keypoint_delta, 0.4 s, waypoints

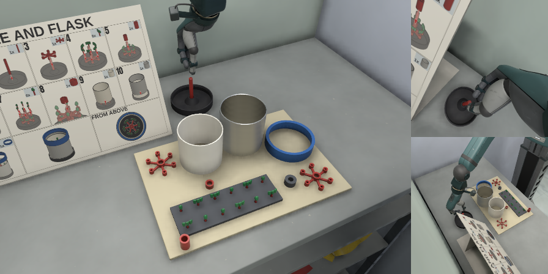R -47 464 705, -3 96 -27, -39 23 89, 11, tips 15 19 124, 21 43 117, 5 46 118. Base. Camera 573, 0 72 70, 100 1 0

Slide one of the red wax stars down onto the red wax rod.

R499482461523487449478513550t500486500i501545508m499542507 B500500500
